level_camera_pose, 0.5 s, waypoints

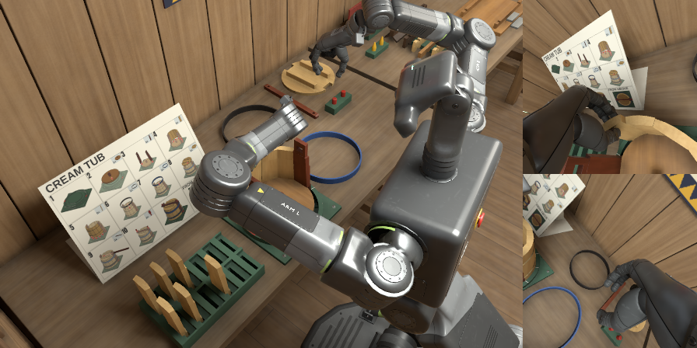R 152 844 1128, 0 100 0, -92 0 38, 40, tips 15 20 124, 24 74 126, 6 74 125, -10 40 66, -22 39 59. L -80 967 895, -6 100 3, 98 7 -17, 10, tips 16 -32 124, 24 -58 125, 6 -58 125, -10 -43 56, -22 -42 51. Base. Camera 1146, -3 74 67, 100 4 0
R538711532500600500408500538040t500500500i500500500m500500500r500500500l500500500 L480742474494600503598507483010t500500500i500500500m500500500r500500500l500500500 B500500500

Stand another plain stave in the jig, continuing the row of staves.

Rt500499500l501500500 L480745474494600503598507481008t500501500i500501500m499500500r500500501l501500500
